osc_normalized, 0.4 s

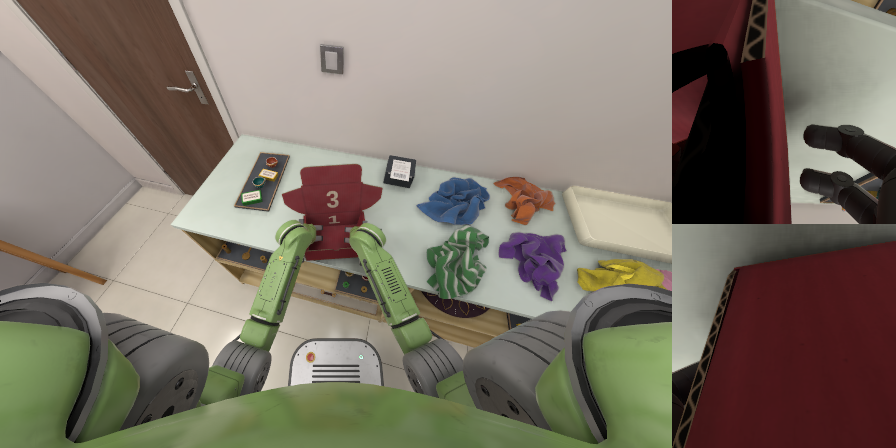R 519 -97 32, 55 -6 -83, 7 100 -2, 22, tips 18 -19 128, 18 19 129, -18 15 126, -18 -17 128. L 530 112 35, 56 1 -83, 1 100 2, 25, tips 19 21 130, 18 -20 130, -18 -21 131, -18 20 130. Base. Head 0 57. Camera 102 0 759, 54 0 -84, 0 -100 0

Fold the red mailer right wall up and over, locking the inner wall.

[-0.054, 0.028, 0.310, 0.118, 0.521, 0.039, 0.70, 0.000, 0.000, 0.000, 0.000, -0.006, 0.000, 0.000, 0.000, 0.000, 0.000, 0.000, 0.000, -0.052, -0.020, 0.304, -0.079, 0.522, -0.055, 0.60, 0.000, 0.000, 0.000, 0.000, 0.000, 0.000, 0.000, 0.000, 0.000, 0.000, 0.000, 0.000, 0.000, 0.000, 0.000, 0.000, 0.000]
